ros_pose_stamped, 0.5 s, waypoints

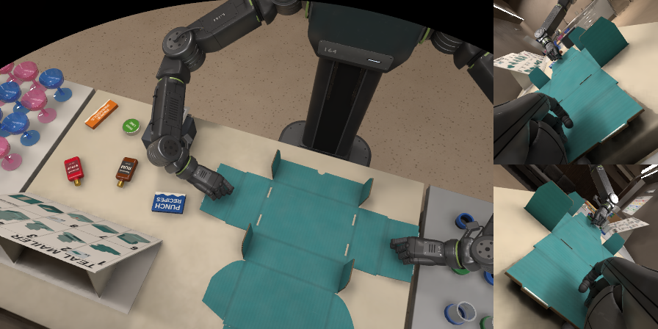R 524 -244 5, 1 21 -98, 6 98 21, 26, tips 13 13 91, 13 66 91, 5 37 63, -8 34 56, -18 33 50. L 526 263 7, 1 -21 -98, -6 98 -21, 25, tips 13 -14 90, 13 -66 92, 5 -36 63, -8 -33 56, -18 -33 50. Base. Camera 903 -6 942, -45 -18 -87, -34 94 -2
right_pose: {position: {x: 0.5242, y: -0.2440, z: 0.0055}, orientation: {x: 0.028, y: 0.994, z: 0.105, w: 0.002}}
right_gripper: {position: 0.0256}
right_thumb: {thumb_x: 0.0132, thumb_y: 0.0130, thumb_z: 0.0907}
right_index: {index_x: 0.0133, index_y: 0.0656, index_z: 0.0910}
right_middle: {middle_x: 0.0053, middle_y: 0.0369, middle_z: 0.0627}
right_ring: {ring_x: -0.0084, ring_y: 0.0336, ring_z: 0.0556}
right_little: {little_x: -0.0179, little_y: 0.0328, little_z: 0.0503}
left_pose: {position: {x: 0.5259, y: 0.2627, z: 0.0068}, orientation: {x: -0.032, y: 0.994, z: -0.106, w: 0.001}}
left_gripper: {position: 0.0248}
left_thumb: {thumb_x: 0.0135, thumb_y: -0.0135, thumb_z: 0.0903}
left_index: {index_x: 0.0133, index_y: -0.0658, index_z: 0.0917}
left_middle: {middle_x: 0.0052, middle_y: -0.0361, middle_z: 0.0626}
left_ring: {ring_x: -0.0084, ring_y: -0.0333, ring_z: 0.0559}
left_little: {little_x: -0.0181, little_y: -0.0325, little_z: 0.0496}
base: {forward: 0.0000, left: 0.0000, turn_left: 0.000}

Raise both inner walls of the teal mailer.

right_pose: {position: {x: 0.5246, y: -0.1834, z: 0.0745}, orientation: {x: 0.032, y: 0.983, z: 0.180, w: 0.004}}
right_gripper: {position: 0.0254}
right_thumb: {thumb_x: 0.0135, thumb_y: 0.0135, thumb_z: 0.0899}
right_middle: {middle_x: 0.0054, middle_y: 0.0371, middle_z: 0.0621}
right_ring: {ring_x: -0.0085, ring_y: 0.0339, ring_z: 0.0556}
right_little: {little_x: -0.0181, little_y: 0.0324, little_z: 0.0497}
left_pose: {position: {x: 0.5267, y: 0.2047, z: 0.0750}, orientation: {x: -0.032, y: 0.983, z: -0.182, w: 0.003}}
left_gripper: {position: 0.0244}
left_thumb: {thumb_x: 0.0134, thumb_y: -0.0134, thumb_z: 0.0902}
left_index: {index_x: 0.0132, index_y: -0.0655, index_z: 0.0914}
left_middle: {middle_x: 0.0052, middle_y: -0.0360, middle_z: 0.0626}
left_ring: {ring_x: -0.0084, ring_y: -0.0333, ring_z: 0.0560}
left_little: {little_x: -0.0179, little_y: -0.0325, little_z: 0.0495}
base: {forward: -0.0001, left: 0.0000, turn_left: 0.000}
